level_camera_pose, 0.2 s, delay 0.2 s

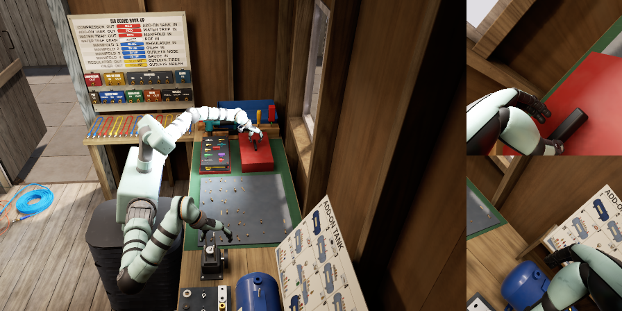R -85 999 833, 0 100 0, 100 0 6, 81, tips 13 -10 103, 18 89 104, 3 90 105. L 108 1245 1797, 0 100 0, -100 0 -5, 36, tips 13 -15 105, 20 -63 105, 5 -63 105. Base. Camera 1359, -1 60 80, 100 2 0
R479750458500600500600500506081t500500500i500500500m500500500 L527811699500600500400500495036t500500500i500500500m500500500 B500500500

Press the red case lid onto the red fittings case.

L527815699500600500400500495026t500495500i500505500m500505500
